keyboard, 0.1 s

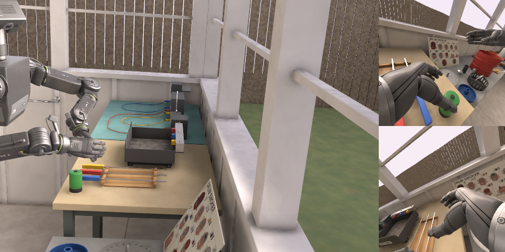R -296 513 1414, 21 34 91, 97 0 -23, 64, tips 13 1 105, 18 78 106, 3 78 105, -10 78 102, -23 79 90. L -376 624 1586, -19 57 -80, -97 0 23, 75, tips 13 3 105, 18 -84 106, 3 -85 105, -10 -84 102, -24 -84 88. Base. Camera 753, 2 29 96, 100 -7 0

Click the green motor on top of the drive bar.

L> d1 f2 x4 thumb 0 -2 0 index 0 2 0 middle 0 2 0 ring 0 1 0 little 0 2 1
